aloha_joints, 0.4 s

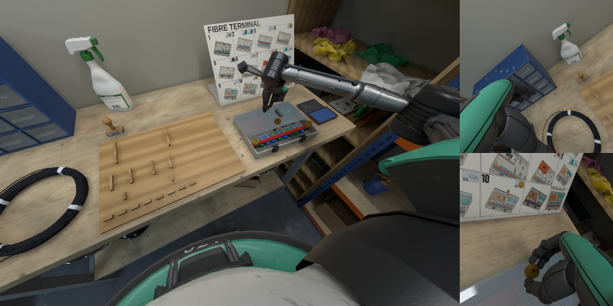R joints 69 59 -73 102 41 -87 89, 536 -328 962, -1 1 -100, 69 -72 -1, 22, tips 16 28 124, 24 65 125, 6 66 124, -10 41 57, -22 41 52. L joints 93 86 -40 116 89 -106 37, 361 378 1302, 0 -1 -100, -99 -16 0, 96, tips 15 12 123, 21 -106 124, 4 -106 125, -13 -107 122, -28 -104 102. Torso joints 317. Base. Head -18 52. Camera 95 -23 1363, 54 -19 -82, -30 -95 2
[1.619, 1.496, -0.692, 2.033, 1.551, -1.844, 0.639, 1.00, 0.015, 0.012, 0.123, 0.021, -0.106, 0.124, 0.004, -0.106, 0.125, -0.013, -0.107, 0.122, -0.028, -0.104, 0.102, 1.196, 1.034, -1.271, 1.778, 0.711, -1.516, 1.546, 0.23, 0.016, 0.028, 0.124, 0.024, 0.065, 0.125, 0.006, 0.066, 0.124, -0.010, 0.041, 0.057, -0.022, 0.041, 0.052, 0.317, 0.000, 0.000, 0.000, -0.307, 0.906]

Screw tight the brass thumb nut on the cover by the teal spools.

[1.616, 1.500, -0.694, 2.036, 1.551, -1.839, 0.639, 1.00, 0.015, 0.012, 0.123, 0.021, -0.106, 0.124, 0.004, -0.106, 0.125, -0.013, -0.107, 0.122, -0.028, -0.104, 0.102, 1.183, 1.251, -1.282, 1.797, 1.057, -0.919, 0.638, 0.27, 0.016, 0.027, 0.123, 0.024, 0.069, 0.125, 0.006, 0.068, 0.124, -0.010, 0.041, 0.058, -0.021, 0.041, 0.051, 0.319, 0.000, 0.000, 0.000, -0.307, 0.906]
